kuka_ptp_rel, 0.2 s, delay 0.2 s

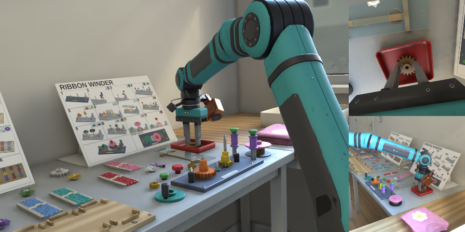R joints 26 27 80 0 73 59, 823 -374 28, 0 0 -100, 100 9 0, 35. Camera -60 538 311, 72 -68 -15, -69 -72 -6

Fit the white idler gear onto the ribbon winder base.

PTP_REL {A1 -1.93, A2 -0.84, A3 -0.87, A4 0.02, A5 1.75, A6 5.11}
